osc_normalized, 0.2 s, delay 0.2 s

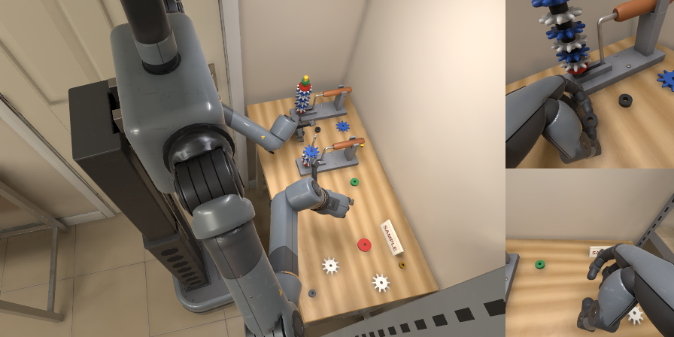R 414 -155 159, 12 37 -92, 82 -57 -12, 17, tips 17 23 108, 26 69 109, 6 44 75, -13 40 66. L 472 198 9, 38 -17 -91, -18 -98 11, 9, tips 17 -28 107, 25 -62 108, 6 -44 74, -13 -40 66. Base. Camera 72 -495 1129, 13 47 -87, 95 -30 -2

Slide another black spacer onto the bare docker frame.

[0.000, 0.000, 0.000, 0.000, 0.000, 0.000, 0.65, 0.000, 0.000, 0.000, 0.000, 0.000, 0.000, 0.000, 0.000, 0.000, 0.000, 0.000, 0.000, -0.046, -0.099, 0.249, -0.006, -0.011, -0.112, 0.91, 0.000, 0.000, 0.000, 0.000, 0.006, -0.005, 0.000, 0.000, -0.008, 0.000, 0.000, -0.008, 0.000, 0.000, 0.000]
